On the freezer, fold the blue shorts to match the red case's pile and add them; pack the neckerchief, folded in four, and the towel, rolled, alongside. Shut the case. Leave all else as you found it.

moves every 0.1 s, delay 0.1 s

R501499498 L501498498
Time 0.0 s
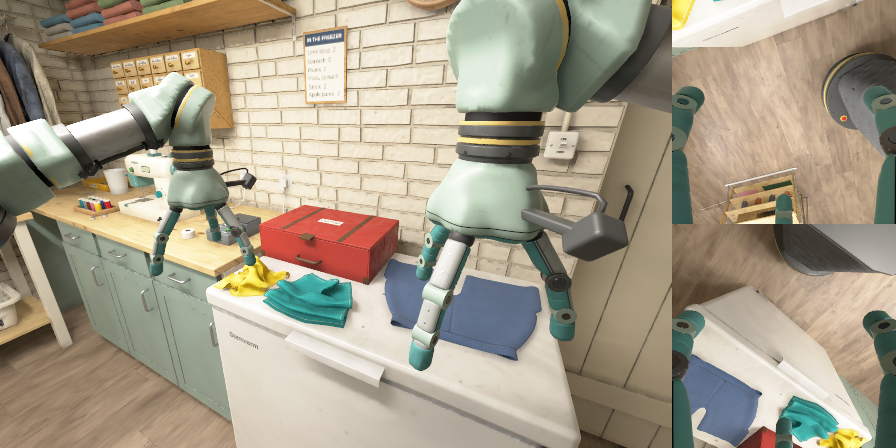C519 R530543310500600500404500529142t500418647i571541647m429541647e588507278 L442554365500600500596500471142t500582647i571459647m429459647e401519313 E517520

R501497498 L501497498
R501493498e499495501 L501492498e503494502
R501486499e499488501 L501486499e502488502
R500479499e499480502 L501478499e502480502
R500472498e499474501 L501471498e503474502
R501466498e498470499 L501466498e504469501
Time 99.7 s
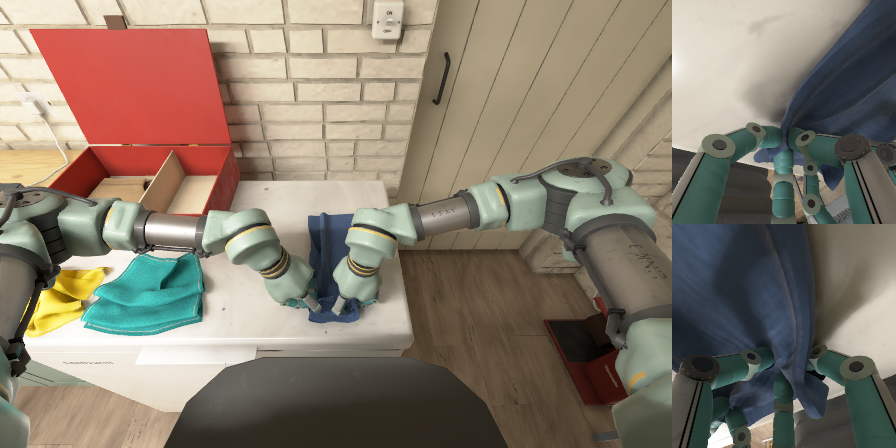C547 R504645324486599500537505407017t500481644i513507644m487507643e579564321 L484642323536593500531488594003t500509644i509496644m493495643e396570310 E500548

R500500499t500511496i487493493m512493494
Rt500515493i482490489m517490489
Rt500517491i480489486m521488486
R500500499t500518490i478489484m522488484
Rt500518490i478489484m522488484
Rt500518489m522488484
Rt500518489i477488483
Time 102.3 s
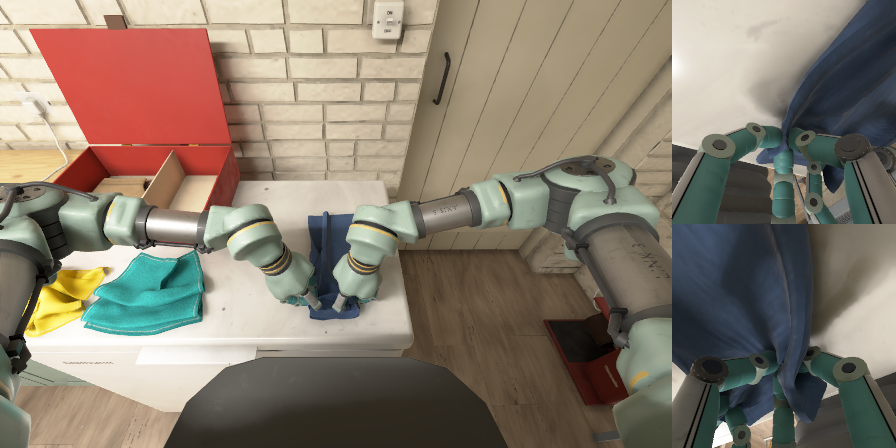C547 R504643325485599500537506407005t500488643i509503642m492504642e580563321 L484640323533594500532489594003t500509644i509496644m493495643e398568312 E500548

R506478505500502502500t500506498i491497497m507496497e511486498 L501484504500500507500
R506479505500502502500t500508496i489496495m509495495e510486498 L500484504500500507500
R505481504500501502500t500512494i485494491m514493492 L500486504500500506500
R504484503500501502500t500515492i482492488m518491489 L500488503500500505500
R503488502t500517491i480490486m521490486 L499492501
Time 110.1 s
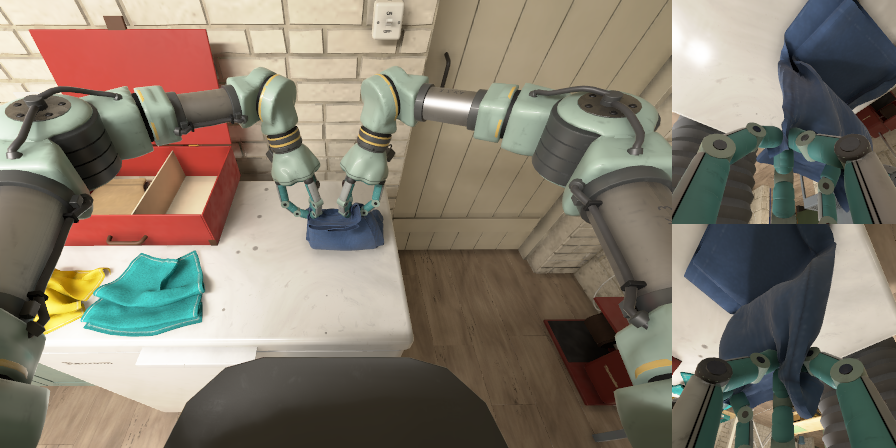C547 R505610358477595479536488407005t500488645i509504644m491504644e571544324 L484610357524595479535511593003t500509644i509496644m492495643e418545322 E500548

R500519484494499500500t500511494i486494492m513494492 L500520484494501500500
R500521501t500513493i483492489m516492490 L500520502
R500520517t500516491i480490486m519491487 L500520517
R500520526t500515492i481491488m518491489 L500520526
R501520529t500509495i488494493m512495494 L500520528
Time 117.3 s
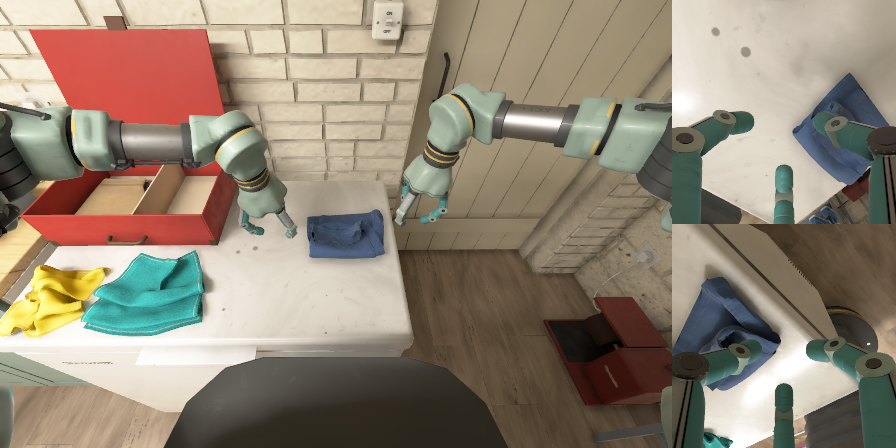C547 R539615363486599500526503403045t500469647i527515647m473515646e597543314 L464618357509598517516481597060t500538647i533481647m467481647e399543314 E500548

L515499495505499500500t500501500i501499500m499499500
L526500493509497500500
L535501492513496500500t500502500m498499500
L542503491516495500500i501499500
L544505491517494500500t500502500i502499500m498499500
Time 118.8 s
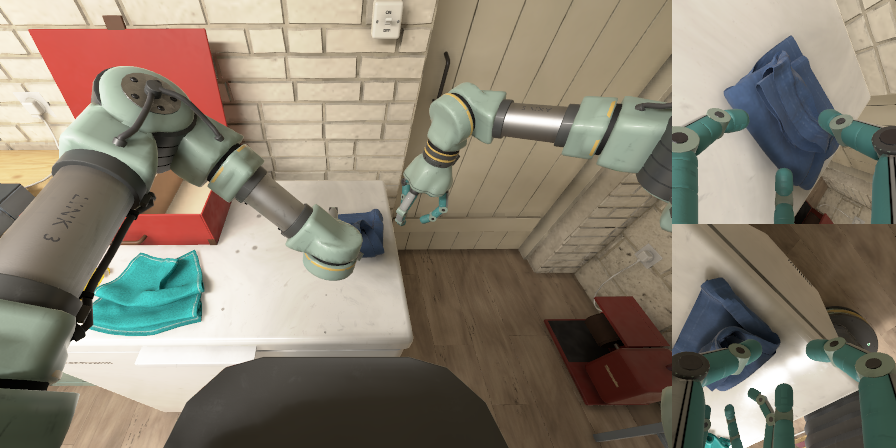C547 R539615363486599500526503403045t500469647i527515647m473515646e596543314 L496629355499574567500433574069t500543647i537478647m463479647e442540325 E500548

L500516505e512507500
L500508506
L500502510
L499500513
L499499516
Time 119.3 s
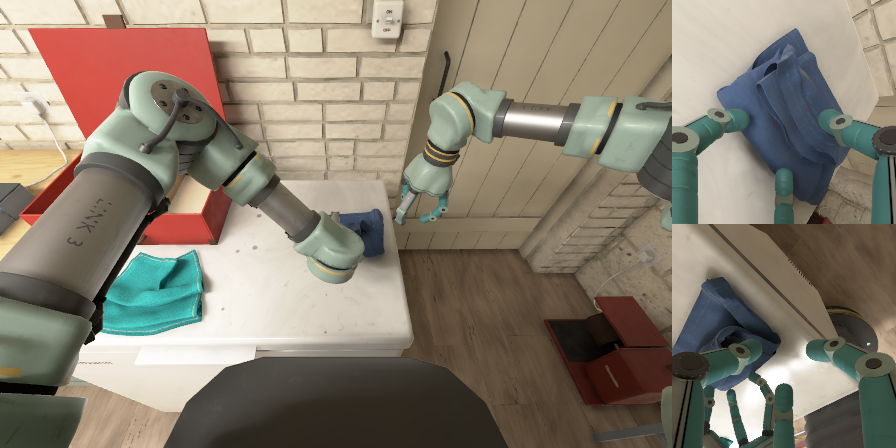C547 R539615363486599500526503403045t500469647i527515647m473515646e597543314 L497635358499574567500433574069t500543647i537478647m463479647e448541325 E500548

L499498518
L499498519
L499498520
L499498520
L499497520
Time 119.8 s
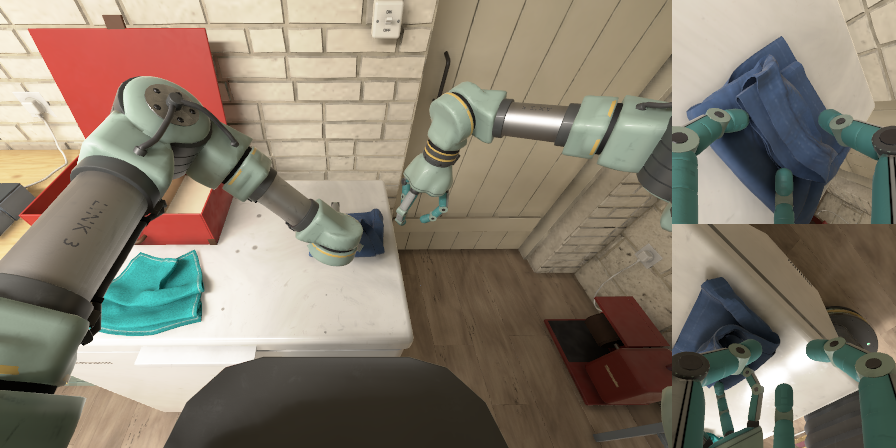C547 R539615363486599500526503403045t500469647i527515647m473515646e597543314 L497635366499574567500433574070t500543647i537478647m463479647e446543325 E500548

L499497519
L499496518e498501500
L499497515
L499497512
L499498507
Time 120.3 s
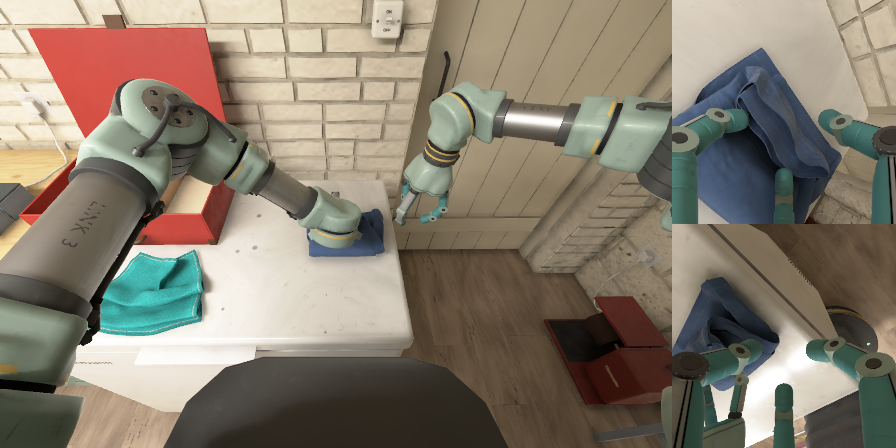C547 R539615363486599500526503403045t500469647i527515647m473515646e597543314 L497634374499574567500433574070t500543647i537478647m463479647e445543326 E500548

L499498503
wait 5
L498499499
hold
hold
hold
L499498502
L499498506
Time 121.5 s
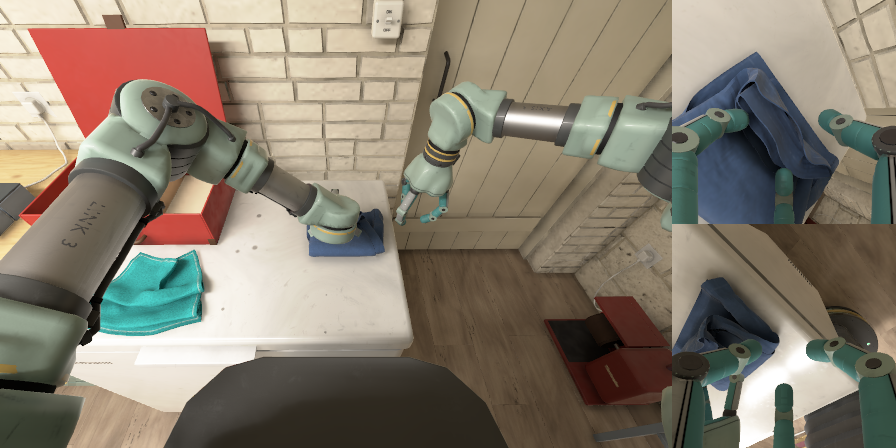C547 R539615363486599500526503403045t500469647i527515647m473515646e597543314 L496634375499574567500433574070t500543647i537478647m463479647e444543326 E500548

L499498511
L499499515
L499499518
L499499521
L499499522
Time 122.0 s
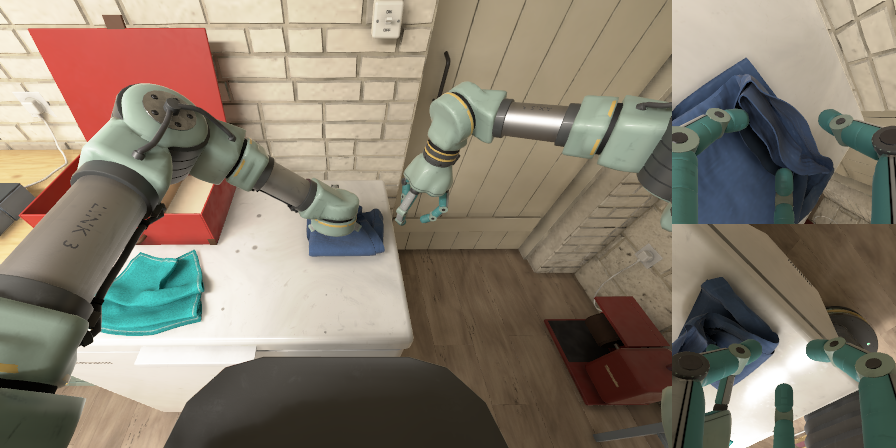C547 R539615363486599500526503403045t500469647i527515647m473515646e597543314 L496634380499574567500433574070t500543647i537478647m463479647e444545326 E500548

L499499522
L499500521
L499500521e505510500
L499500521e508509500
L499500521
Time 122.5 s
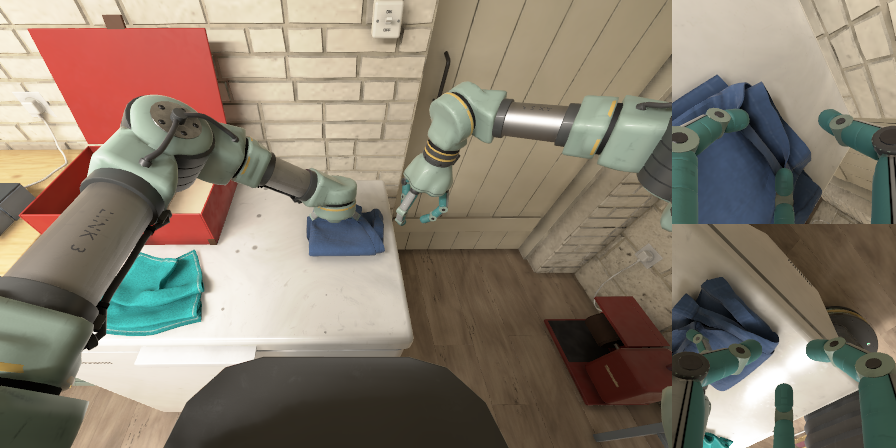C547 R539615363486599500526503403045t500469647i527515647m473515646e597543314 L496634390499575567500433575070t500543647i537478647m463479647e445548326 E500548

L499501520
L499501519
L499500516
L499499512
L499491510
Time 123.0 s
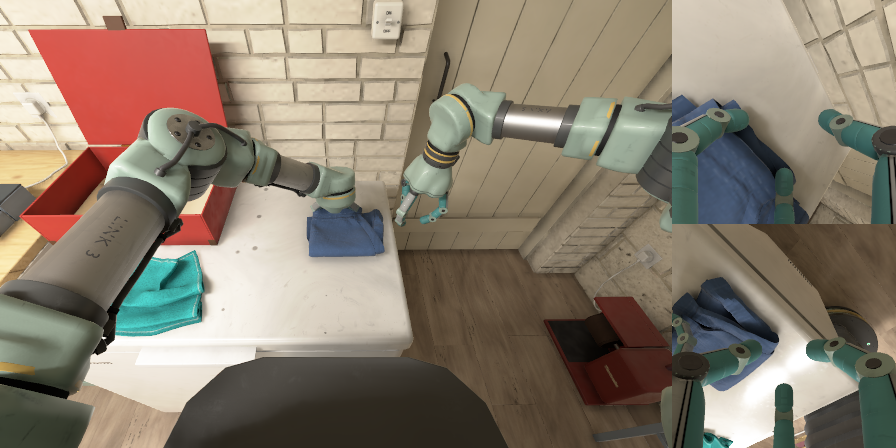C547 R539615363486599500526503403045t500469647i527515647m473515646e597543314 L496636398499574567500433574070t500543647i537478647m463479647e448552326 E500548

L498482509
L497473508499501500500
L494469505497501500500i499501500m501500500
L489470497492503500500
L483472488487505501500t500499500
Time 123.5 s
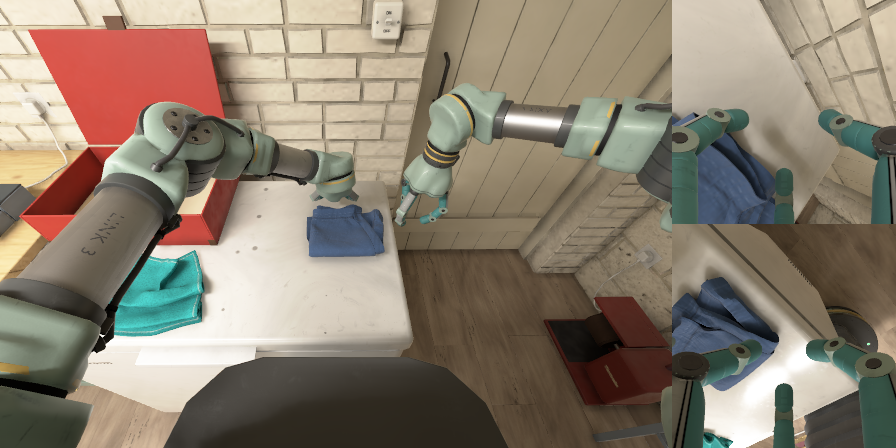C547 R539615362486599500526503403045t500469647i527515647m473515646e597543314 L496629403500575566501434575069t500543647i537478647m463479647e447549326 E500548

L477475476483507501500t500495499i495503499m506503499
L472478467481508502500t500499500i499500500m501500500
L468481460480508502500t500496499i494503499m505503499
L467485457480509502500t500500501i501500500m499500500
L468489458481510501500
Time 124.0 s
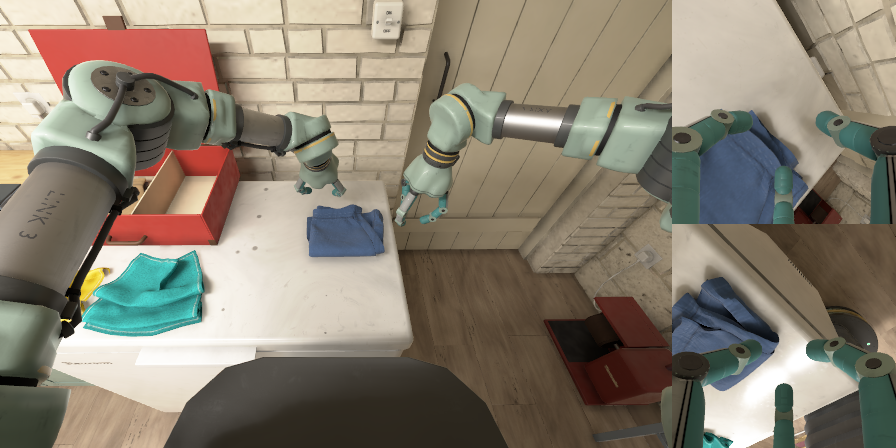C547 R539615362486599500526503403045t500469647i527515647m473515646e597543314 L487620393503588548509452587063t500540646i534480646m466480646e435537324 E500548

L470493461482511501500i501499500m499500500
L471497464484513500500
L473499466485515499500t500499499i499500500
L474501468486516499500
L475502468487517499500t500498499
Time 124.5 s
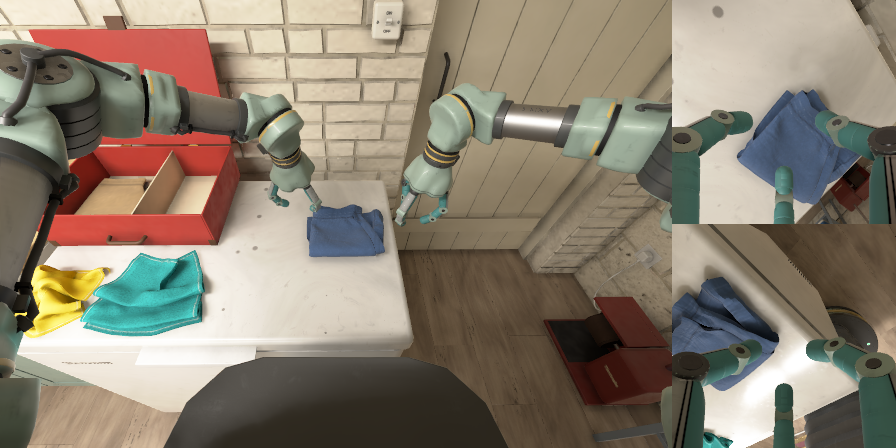C547 R539615363486599500526503403045t500469647i527515647m473515646e597543314 L475618377508597524525475594063t500539647i534480646m466481646e420532321 E500548

L477504470488516499500t500499500m501500500
L478506472489515499500
L482507476490512499500
L486506481492510499500
L492504488
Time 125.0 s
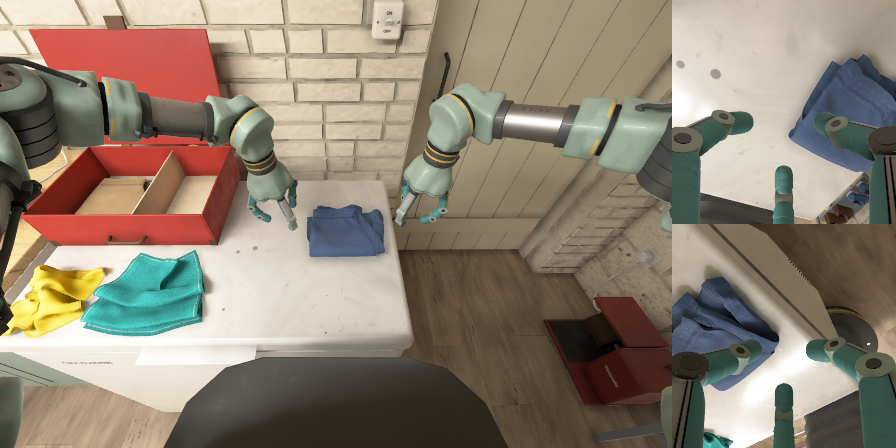C547 R539615363486599500526503403045t500469647i527515647m473515646e597543314 L466620365513599505544490589061t500538646i533480646m467481646e410534318 E500548

hold
L499500497499501500500
hold
hold
hold
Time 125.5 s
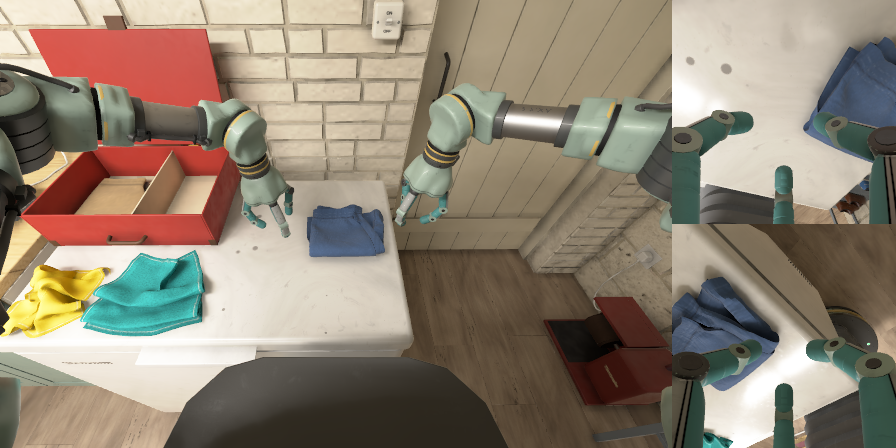C547 R539615363486599500526503403045t500469647i527515647m473515646e597543314 L464621362514599500549493587061t500538646i533480646m467481646e408535317 E500548

R495501496502501500500t500499500i501501500m499501500 L504499495501497500500e506497502
R489503493503503499500t500496500i503502500m497502500 L509499492502494500500t500501500i501500500m499500500e506497502
R482507488505506498500 L515500488504489501500e508494502
R477511486506509498500t500496500i503502500m497502500 L519501486505485502500t500502500
R474516485507510497500t500496500i504502500m496502500 L523504486506482502500
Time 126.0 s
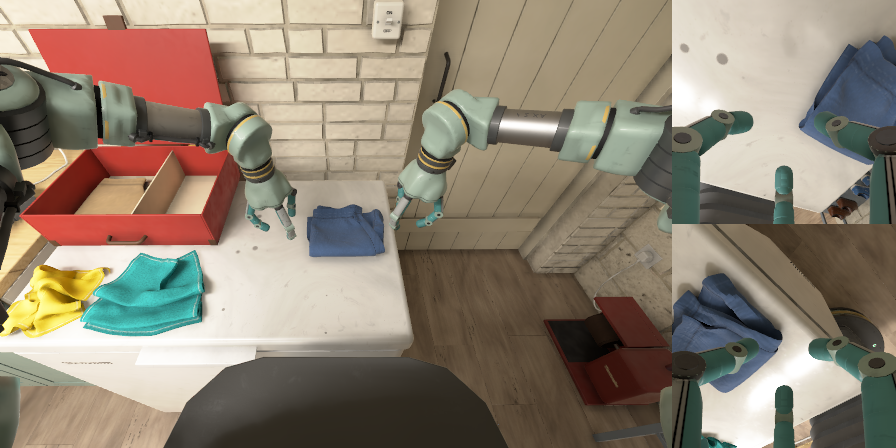C547 R536617361487599504522506403052t500466647i529517647m471517646e597543314 L467622360513599503542491590062t500539646i534481646m466481646e409533317 E500548

R474520487508511497500 L525507486507481502500t500502500i501499500m498499500
R475523489509512496500t500496500i505502500m496502500 L525511488507480502500
R476525491509512497500t500497500m497502500 L524514490507479502500t500502500i502499500
R478526492508511497500t500496500i504502500m496502500 L523516492507479501500
R480528494507509498500 L522519494507480501500
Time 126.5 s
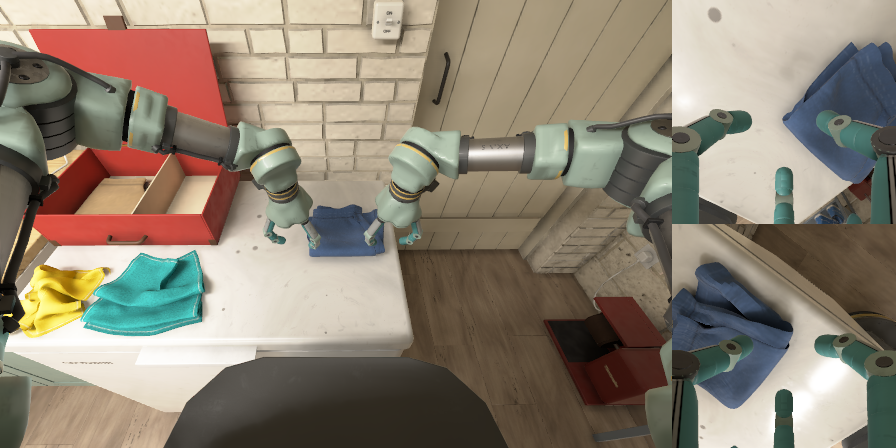C547 R525626357494598517506517402063t500461647i534519647m466520646e591548317 L477626356507599516517483597066t500541646i535480646m465480646e417532320 E500548

R484529498505506498500 L520524496505484501500
R487530500 L518529499504490501500
R491527501 L514531501502495501500
R493523502 L510530502
R495519500 L506524501
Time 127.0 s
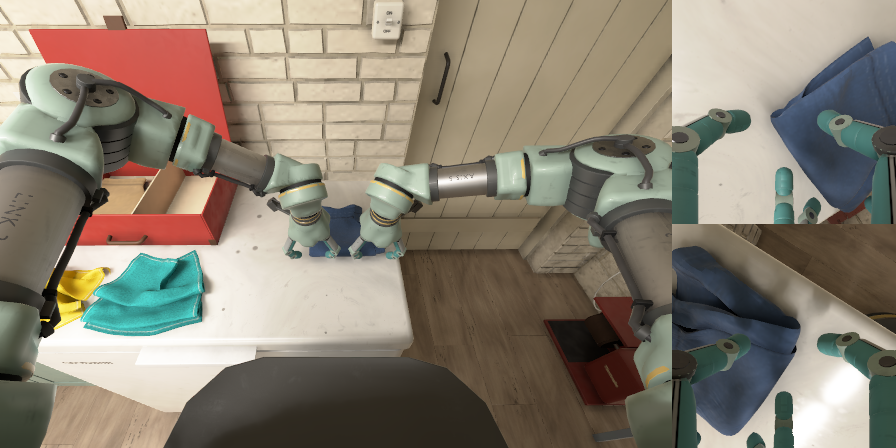C547 R520638357497597522500522402067t500458647i536520647m464521646e584556320 L484637356502597522500478597067t500542646i536479646m464480646e427539324 E500548

R497515500 L503519499
R499511499 L501512499
R499507499 L500508498
L500504499
L500502499
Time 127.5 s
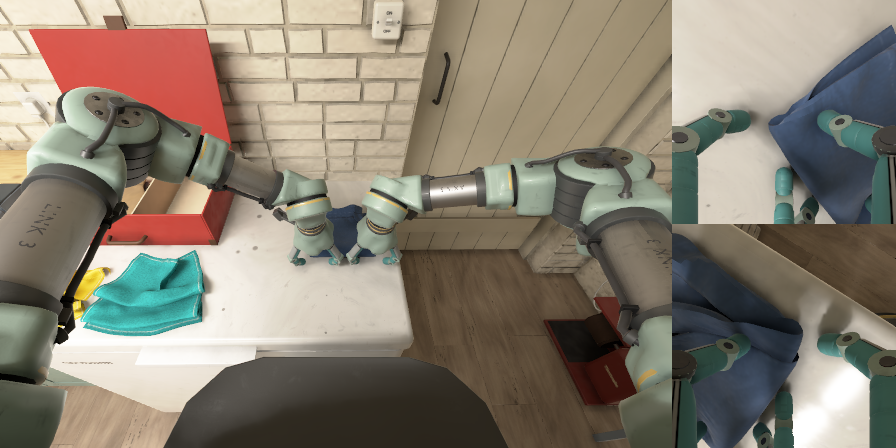C547 R519644357497597522500522403067t500458647i536520646m464521646e582560321 L486644356502597523500477597066t500542646i536480646m464480646e430545325 E500548

Li500499501
Ri500502501
hold
Li500498501
Rt500502500i497499500m503499500 Lt500498500i497500501m502501500
R499502500t500507499i491496499m509495499 L500501501t500493499i491505499m509505499
R499502501t500514497i483491496m517490496 Lt500486497i482510496m518510496
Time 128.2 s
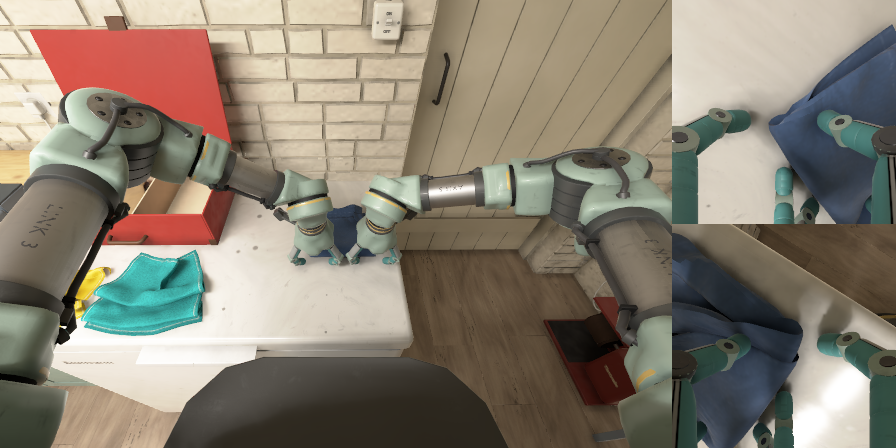C547 R519644358498597522500522402066t500459647i536520646m465520646e581561321 L486644357501597522500478597065t500541646i536480646m465480646e431545325 E500548

Rt500523493i472485490m527484489 L500502502t500477493i471516489m528516489
R499500501t500520494i477487491 L500500501t500478493i475514489m525514489
R499498501t500511497i488493496m511494496 L500499501t500486497i487507495m513508495
Rt500502500i499499501m501499501 Lt500495500i497502500m504502500
R500499501t500495503i507505505m493504505 L500499500t500503502i505496504m494497504
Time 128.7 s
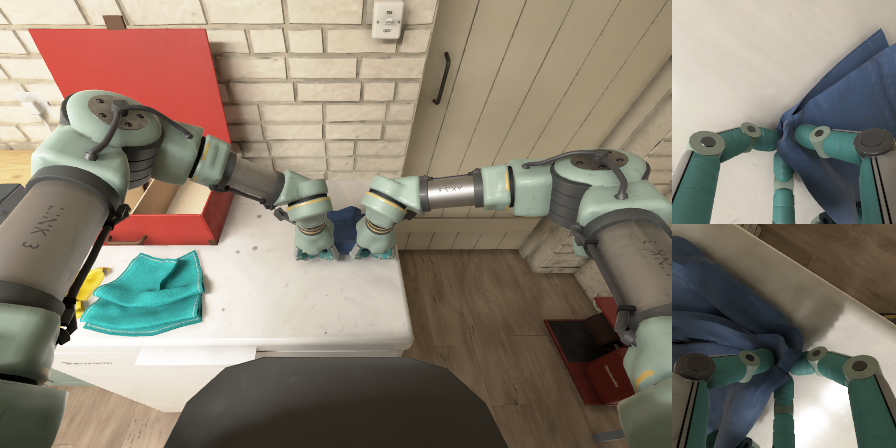C547 R519645358497597522500522403013t500482641i511506639m489506639e581561321 L486645357502597523500477597013t500519642i511494639m489493639e431546325 E500548

R500499501t500491505i512507507m488507507 L500499501t500508504i512493507m488494506
R499499502t500490504i513508506m487508506 Lt500510504i514492507m486493506
R499499502t500495503i507504504m492505504 L500499502t500506503i509495505m489495505
Ri504502502 L500499502t500504502m495498502
R500500501t500504499i498498500m504498499 L500500502t500497500i498501500m503502500
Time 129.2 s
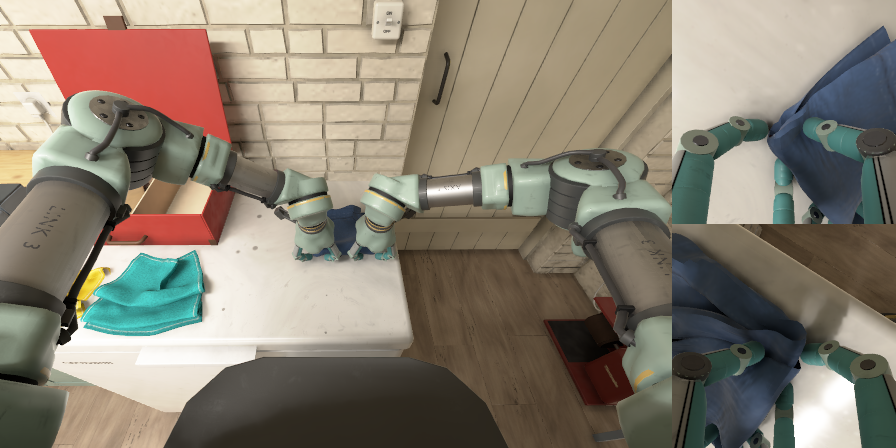C547 R518644359497597522500522403038t500472646i521513645m477514646e581561321 L486644358502597522500478597037t500528646i521487646m477486646e431546325 E500548

R500500502t500512496i488492495m514491494 L500501502t500488496i488507495m513508495
Rt500520491i477486487m525485487 L500501502t500480492i478513488m523514488
R499500502t500524488i472484481m529483481 L500500502t500474487i471517481m530517480
R499499501t500519490i478488485m522487485 Lm523514484
Rt500517492i481491488m519489488 L500499500t500482491i480511487m520512487
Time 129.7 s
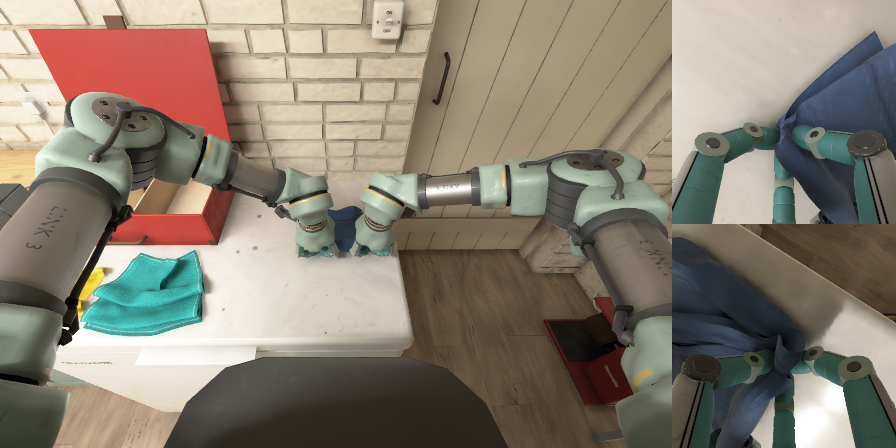C547 R518645360497597522500522403008t500485642i510504640m491506640e580561321 L486645360502597523500477597010t500516643i510495640m490494641e431547325 E500548

R500499501i480491488 L500500500t500482491
R500500501t500517491i480490487m519488487 L500500501m521511486
R500500502t500518491i479489486m520487486 Lt500481490i479511486
R500501502t500518490m521487485 L500501502m521512485
R500501502i478489485 L500501502i478512485
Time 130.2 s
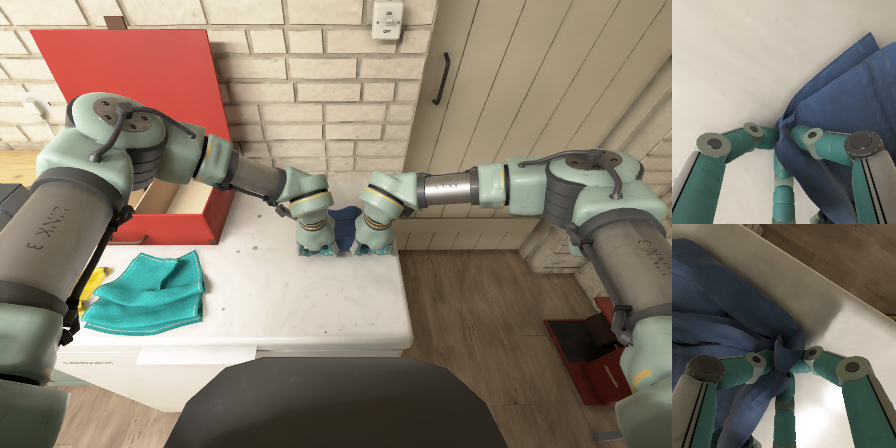C547 R518645361497597522500522403008t500486643i510504641m491506641e580561322 L486645361502597523500477597009t500515643i510495641m490494641e431547325 E500548

R499501502t500519490 L500501502t500481490m522513485
R499501502 L500501502
Rt500519489 Lt500481489
R500501502i477488484m521486484 L499501502t500480489i477513484m522513484
R500501502t500519489 L499501502
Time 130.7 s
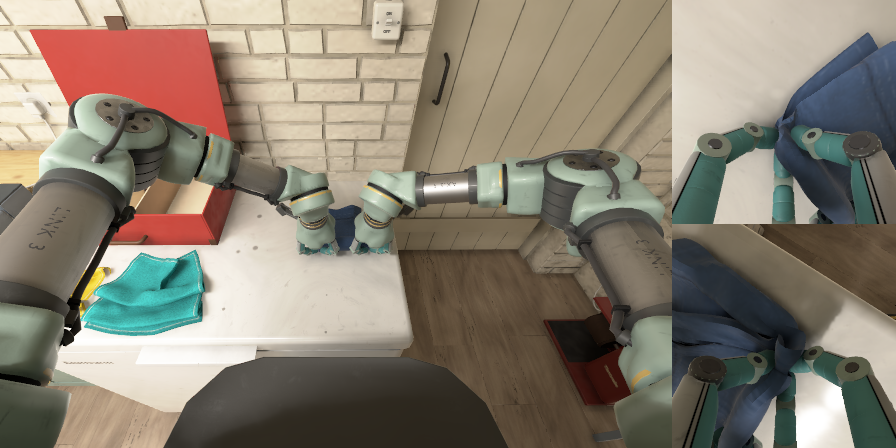C547 R518645362497597522500523403008t500486643i510504642m491507642e579562322 L486645362502597523500477597009t500515644i510495642m490494642e432547326 E500548

hold
hold
Li477513483m523514483
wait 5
R499499500 L500499500
R499495501 L500495501
R500490503 L500490503
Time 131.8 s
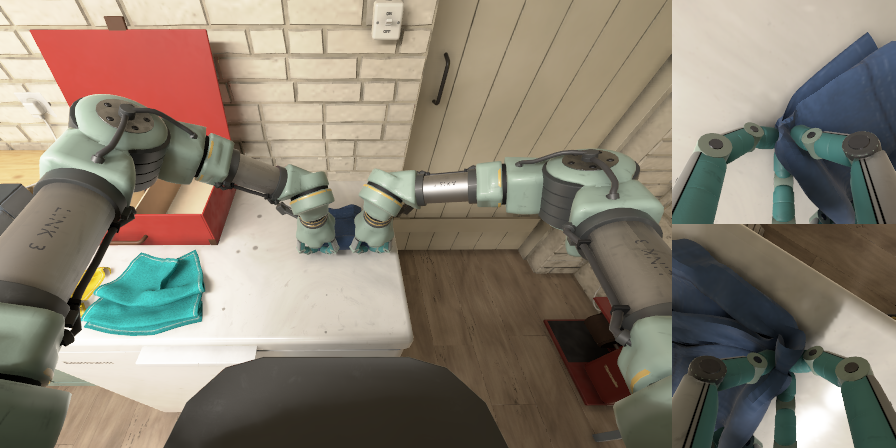C547 R518645363497597522500523403008t500486643i510504642m491507642e579562322 L486645362502597523500477597009t500515644i510495642m490494642e432547326 E500548

R500484504 L499484505e502491500
R500479506m521486484 L499479507e500487499
R500474508 L499475508t500480488e501485499
R500472510 L500472510
R499471512 L500471511
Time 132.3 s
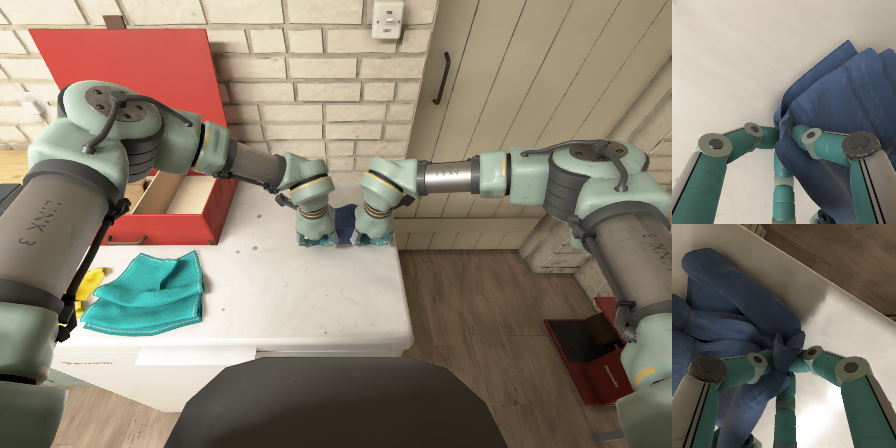C547 R518639365497597522500522403007t500486644i510504642m492507642e579558322 L486639364502597522500478597009t500515644i510495642m490494642e432543325 E500548

R499472513 L500472513
R500474514 L500474514
R500480511 L500480511
R500487507 L500487506
hold
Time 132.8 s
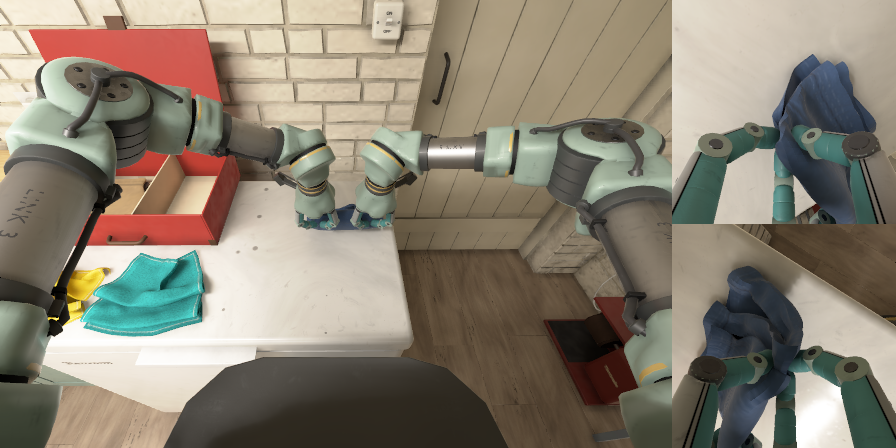C547 R518628370497597522500522403007t500486644i510504642m492507642e578551322 L486628370502597522500478597009t500515644i510495642m490494642e432537324 E500548

hold
hold
hold
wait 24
R500493502501500500500 L500493503
R499488507 L500488507501500499500
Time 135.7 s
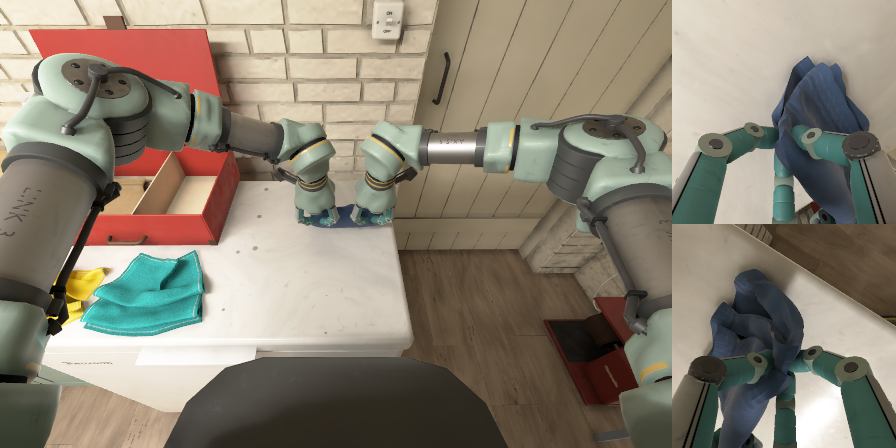C547 R518627371497597522500522403007t500486644i510504642m492507642e578551322 L486627371502597522500478597009t500515644i510495642m490494642e432536324 E500548

R499479513502500500500 L500479513502500499500
R499473517502500501500 L500473517
R499467519503500501500 L500467520503500500500
R499464520503500501500 L500464521503500500500
R500461519503500500500t500520488 L500462519504500499500
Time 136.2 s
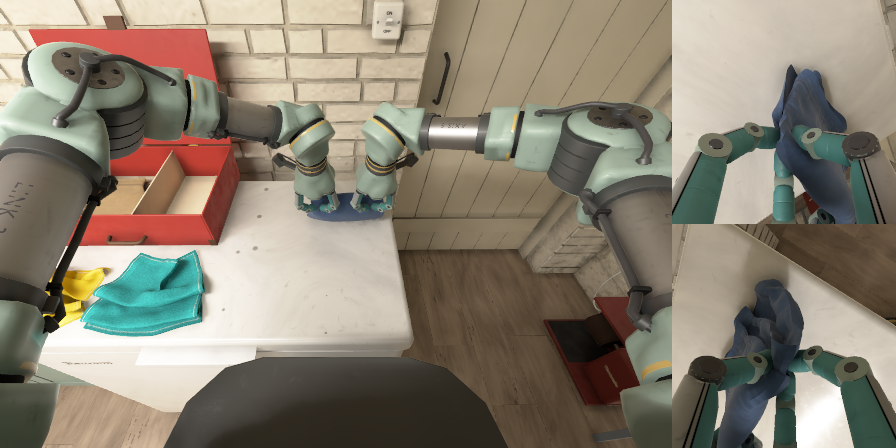C547 R518620377497597524500524403007t500486644i510504642m492507642e576547323 L487620376503597524500476597009t500515644i510495642m490494642e433533323 E500548

R500460517504500500500 L500460517504500499500
R500458515504500500500 L500459515504500499500
R499458513504500500500 L499457513504500500500
R500457511504500500500 L500457511504500500500
R500456511505500500500 L500456511505499500500
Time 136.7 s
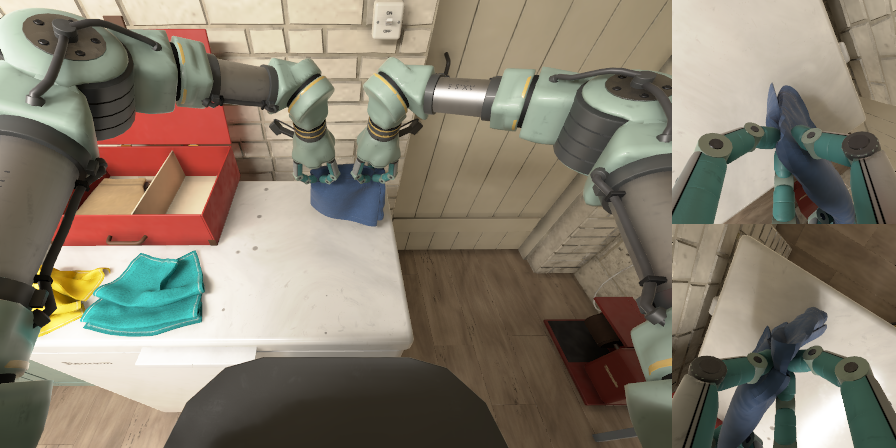C547 R517604384496596529500529404007t500486644i510504642m492507642e574538322 L487604384503596529500471596009t500515644i510495642m490494642e434526322 E500548

R500456510505500500500 L500456510505499500500
R500457510505500500500 L500456511505500500500
R500457511506500500500 L500456511506500500500
R500457511506500500500 L500458511506500500500
R499459511507500500500 L500459510507500500500
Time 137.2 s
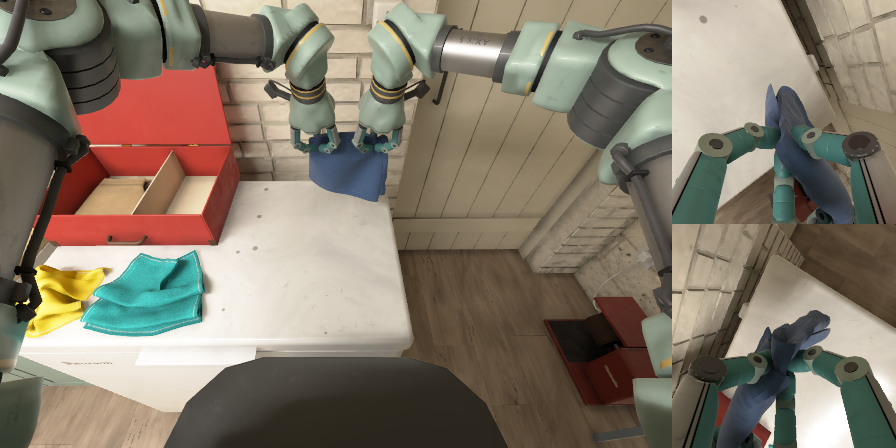C547 R518586390496593535500536407007t500486644i510504642m492506642e572529321 L487586390503593536499464593009t500515644i510495642m490494642e435518319 E500548

R499462510506500500500 L500462510506500500500
R500468508505501500500 L500467508505500500500
R500475506504501500500 L499475506504500500500
R500484503 L499484503
R500491501
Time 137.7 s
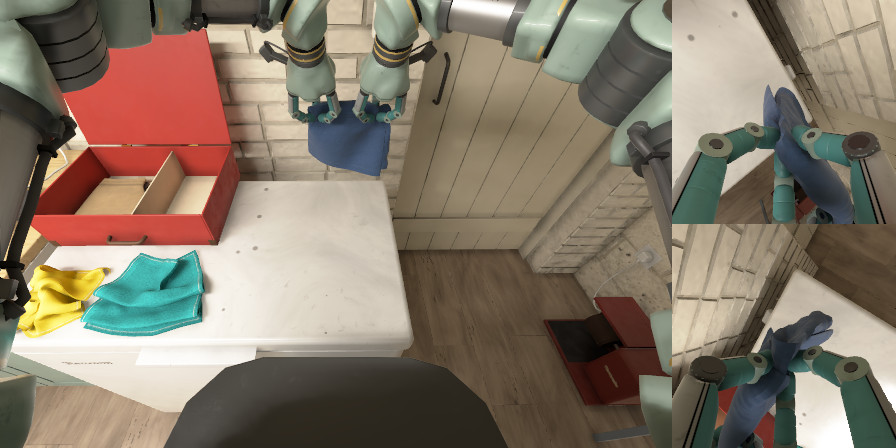C547 R518572395496590543499543410007t500486644i510504642m492506642e570522320 L487572394503590543499457590009t500515644i510495642m490494642e437512317 E500548

hold
hold
hold
hold
hold
